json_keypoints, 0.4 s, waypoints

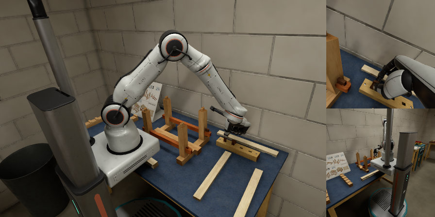R 571 -269 91, 0 25 -97, 100 0 0, 0, tips 30 57 176, 31 80 176, 8 50 103, -13 47 96, -28 47 88. Base. Camera -316 -684 804, 61 64 -47, 68 -72 -10
{"arm": {"points": [571.2, -299.3, 207.4, 561.1, -269.3, 91.2, 581.1, -269.3, 91.2], "thumb": [29.8, 56.9, 176.2], "index": [31.2, 80.0, 175.9], "middle": [8.1, 50.4, 102.7], "ring": [-13.1, 47.0, 96.0], "little": [-27.8, 47.3, 87.8]}, "base": [0.0, 0.0, 0.000]}

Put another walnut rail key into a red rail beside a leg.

{"arm": {"points": [566.9, -303.4, 248.5, 556.3, -273.3, 132.4, 576.3, -273.2, 132.3], "thumb": [32.4, 79.9, 166.4], "index": [29.4, 64.1, 169.3], "middle": [8.1, 50.5, 102.7], "ring": [-13.7, 47.1, 94.8], "little": [-26.7, 47.9, 88.2]}, "base": [0.0, -0.2, 0.000]}
